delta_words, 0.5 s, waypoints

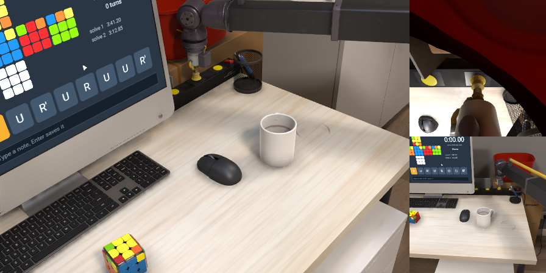R -54 660 1175, 0 100 -1, 51 1 86, 0. Camera 698, -3 59 81, 100 5 0

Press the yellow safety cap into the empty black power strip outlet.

R left 1 down 7 tipaway 0
